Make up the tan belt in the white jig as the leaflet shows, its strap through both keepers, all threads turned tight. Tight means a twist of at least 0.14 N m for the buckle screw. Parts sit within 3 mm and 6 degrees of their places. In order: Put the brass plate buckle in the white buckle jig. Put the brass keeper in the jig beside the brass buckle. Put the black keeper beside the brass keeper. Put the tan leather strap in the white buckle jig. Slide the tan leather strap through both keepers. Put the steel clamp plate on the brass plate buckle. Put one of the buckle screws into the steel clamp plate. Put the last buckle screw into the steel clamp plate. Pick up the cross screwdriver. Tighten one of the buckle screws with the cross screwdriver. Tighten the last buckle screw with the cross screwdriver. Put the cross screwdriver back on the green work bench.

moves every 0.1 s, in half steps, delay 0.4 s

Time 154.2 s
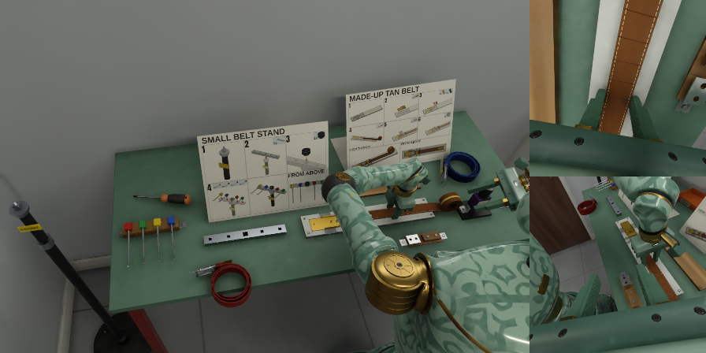C552 R654740419415553501501500600052e754727373 L616794444500600500518500402035e554720412

L498498500500500500515
hold
hold
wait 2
L500500500
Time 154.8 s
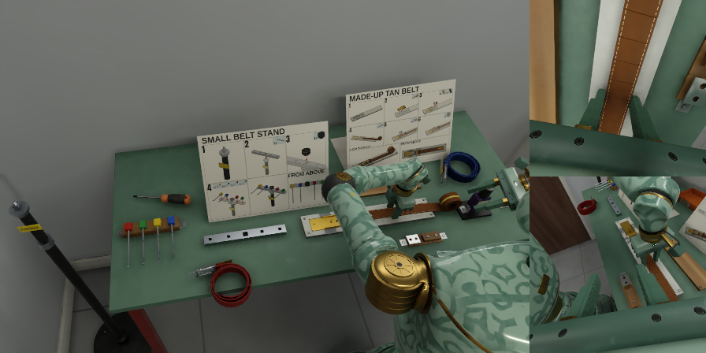C552 R654740419415553501501500600052e754727373 L616794444500600499518499402043e554720412

R498502500
R490508505500498500500
R479520510500498500497 L500496498
R462538523500496498500 L498486500
R445556531500492498500 L492472499502500496509
R432568538500490498500 L472456496503500484500
R426576542500490498497 L451448490504500472527
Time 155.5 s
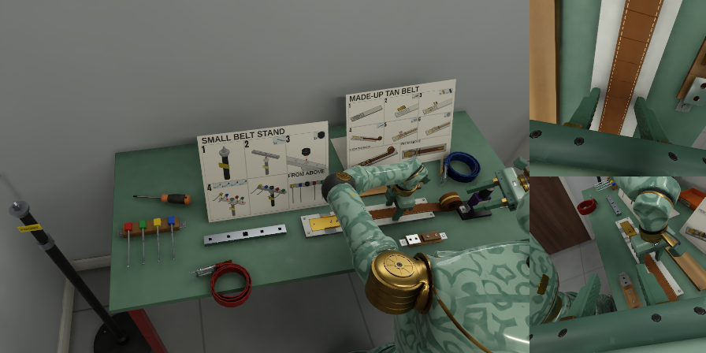C552 R654741420415553500500500600052e753728374 L616794444500600500518500402050e554719412

R424578542502492498500 L427454486506498458500
R426580542502492496500 L411468482508500449522
R426582542500492496500 L401480480509500445500
R430580540500492498500 L399490479509500443503
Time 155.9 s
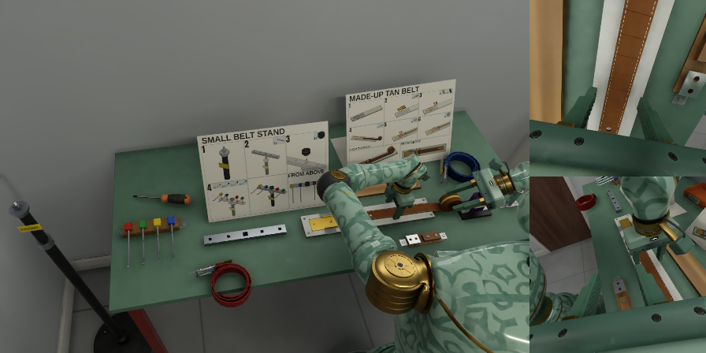C552 R643752426416553495495501600049e743735383 L614788444505600501518500402059e548717411

R439578537502492498500 L399500479509500443500
R449570530502494498500 L399506481509500443500
R468550521502498498500 L397512481509498443500
R483532511502500498500 L399518483511498445500
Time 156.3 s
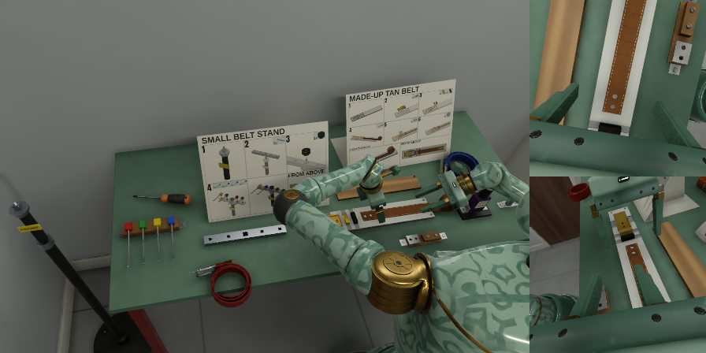C552 R627769436417555489487501599046e725741392 L596780441538592507518500402107e519719393

R494516503 L409524486510498453500
R500506502 L427528490509498461500
L455528492506498474500
R502498500500500500500 L478524496503498486500
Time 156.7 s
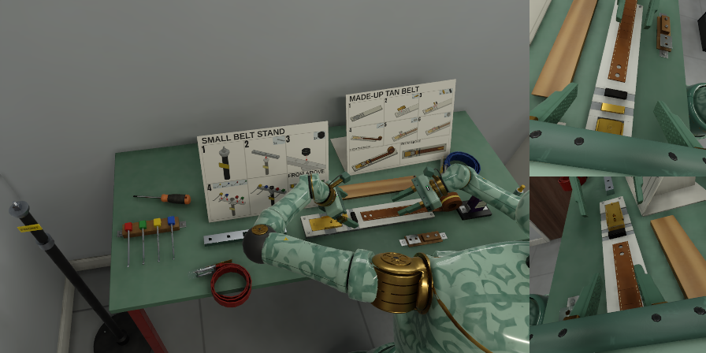C552 R616784442418556485482500598046e707745397 L571782436576564513518499402110e501722365

L492514497
hold
hold
R500500500
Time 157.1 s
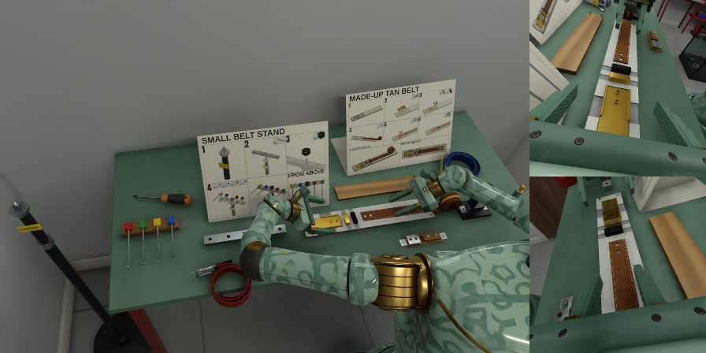C552 R615786443418556485482500598046e707745397 L558787434588544517519500402110e502727362

hold
hold
L502500500
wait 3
R500502500
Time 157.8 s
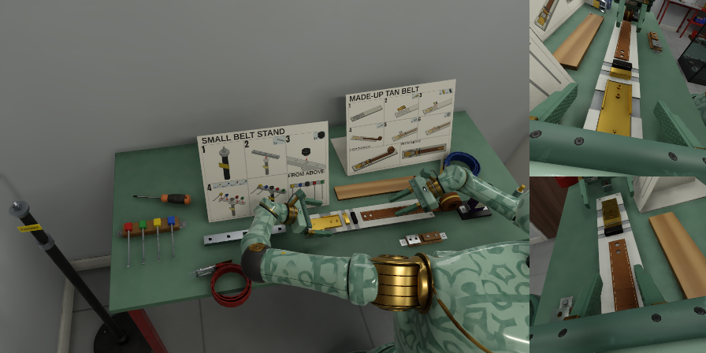C552 R615786443418556485482500598046e707745397 L557789434589542517519500402110e502728362

R502506500
R502510500
R502510500
R502510500
R502510502
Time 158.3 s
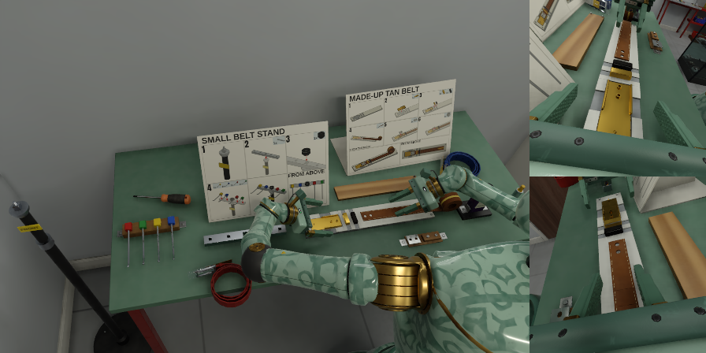C552 R615786443418556485482500598046e706745397 L558789434589542517519500402110e503729362

R502510502
R502510500
R502510498
R500510498
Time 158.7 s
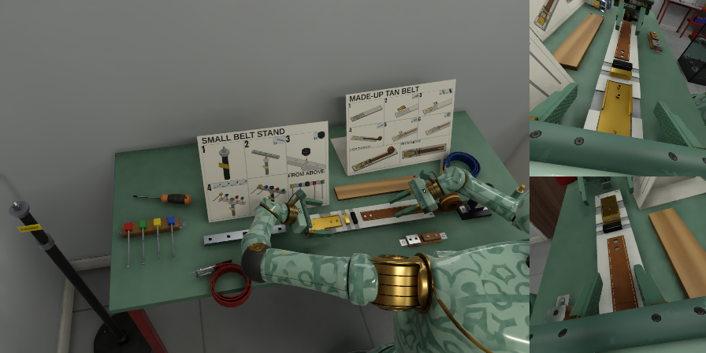C552 R616789443418556485482500598046e705745396 L558789434589542517519500402110e503729362

R500512500
R500512500
R500510500
R500510498
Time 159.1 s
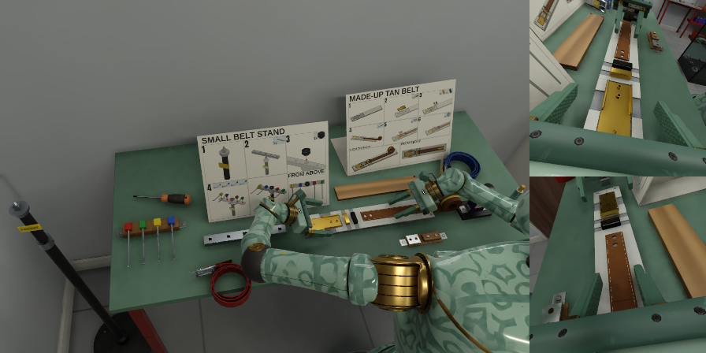C552 R616791443418556485482500598046e705746396 L558789434589542517519500402110e503729362

R500500498
hold
hold
hold
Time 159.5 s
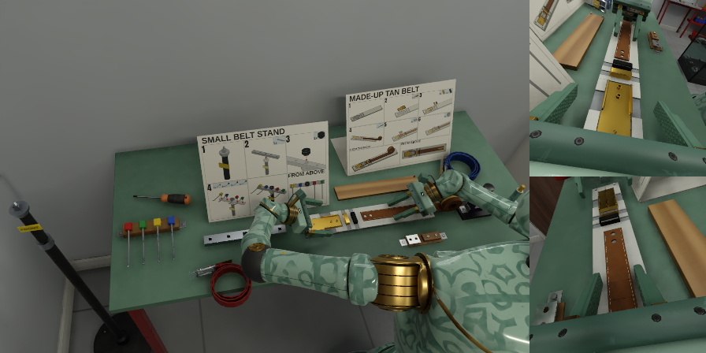C552 R616793443418556485482500598046e704747396 L558789434589542517519500402110e503729362

hold
hold
R500498500
R500498500500500500460
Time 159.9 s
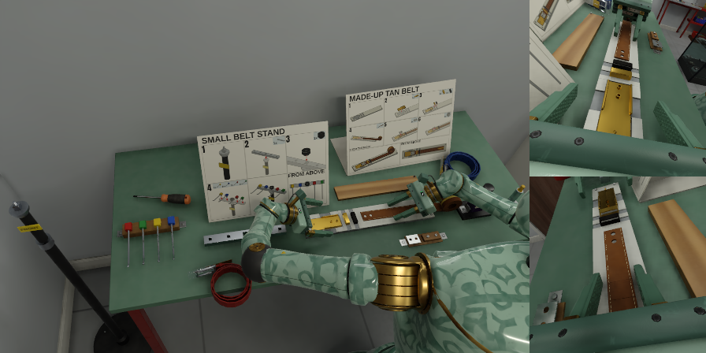C552 R616793443418556485482500598046e704747396 L558789434589542517519500402110e503729362

R500498500500500500460
R500498500500500500460
hold
hold
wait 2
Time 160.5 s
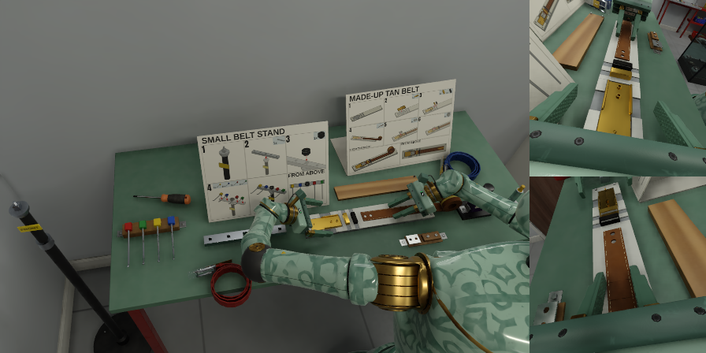C552 R616793444418556485482500598035e704747396 L558789434589542517519500402110e502729362

hold
R502498496
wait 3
R492498499500500502500
R484498499500498504500
R480498496500498504500
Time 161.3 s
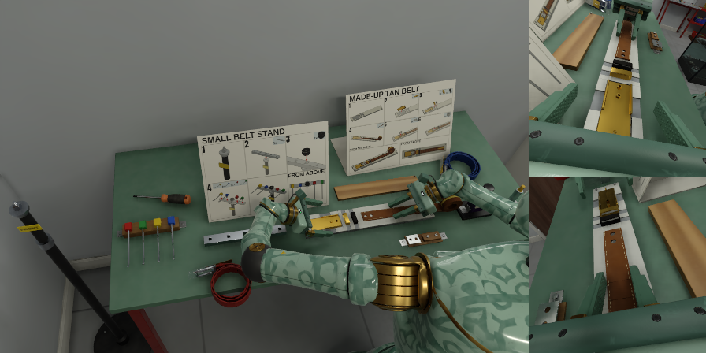C552 R616793443418556485482500598035e704747396 L558789434589542517519500402110e502729362

R480496496500498504500
R488498497
hold
hold
